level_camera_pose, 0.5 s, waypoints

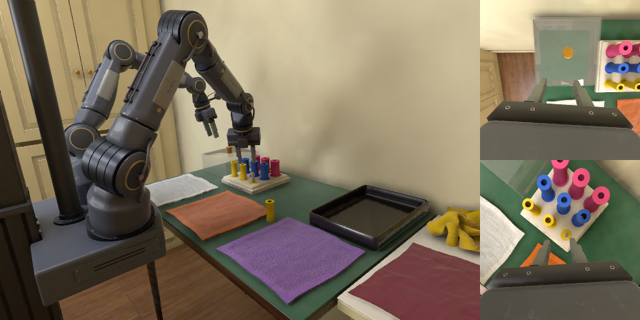R 6 286 1037, 5 94 34, 99 0 -14, 38. L -138 235 1312, 22 97 14, 54 0 -84, 53. Base. Camera 412, -2 27 96, 100 7 0
R501571509505594534599500486038 L465559578522597514554500416053 B500500500

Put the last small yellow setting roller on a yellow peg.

R511573469505594534599500486041
